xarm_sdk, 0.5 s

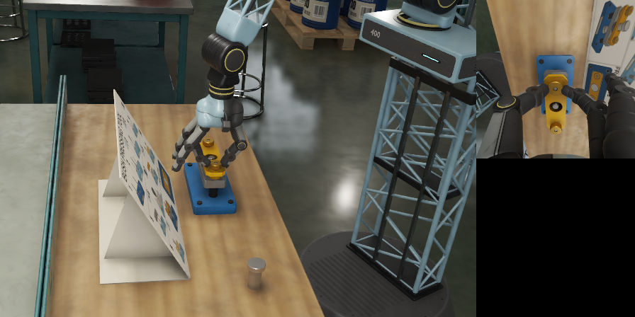R 726 4 131, 0 0 -100, 90 -44 0, 22, tips 0 -25 175, 30 99 175, 0 21 177, -30 95 176. Camera 1528 1166 928, -52 -70 -49, -83 56 9
arm.set_servo_cartesian([726.2, 3.7, 130.8, -179.9, -0.1, 63.7])
arm.set_gripper_position(124)
arm.move_thumb(0.0, -24.6, 175.2)
arm.move_index(30.3, 98.7, 175.1)
arm.move_middle(0.0, 20.9, 177.1)
arm.move_ring(-30.3, 95.5, 175.8)

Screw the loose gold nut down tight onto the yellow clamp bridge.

arm.set_servo_cartesian([726.8, 6.7, 131.8, -179.6, -0.2, 56.1])
arm.set_gripper_position(42)
arm.move_thumb(0.0, -1.7, 165.8)
arm.move_index(30.3, 99.1, 175.0)
arm.move_middle(0.0, -13.6, 161.0)
arm.move_ring(-30.3, 96.3, 175.7)
